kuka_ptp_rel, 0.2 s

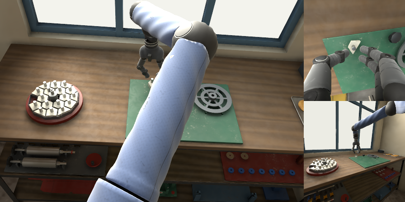R joints 111 20 -134 66 -70 28 -132, 974 -297 91, -2 -10 -99, -10 -99 10, 28, tips 0 -26 177, 15 25 178, -15 25 178. Torso joints 602. Base. Camera -4 -320 986, 67 1 -74, 9 -99 7

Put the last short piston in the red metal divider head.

PTP_REL {A1 -0.58, A2 0.18, A3 0.03, A4 0.18, A5 0.50, A6 -0.51, A7 0.28}
GRIP(20.0)
SET_thumb({thumb_x 0.0, thumb_y 5.1, thumb_z 0.0})
SET_index({index_x 0.0, index_y -4.1, index_z 0.1})
SET_middle({middle_x 0.0, middle_y -4.4, middle_z 0.1})
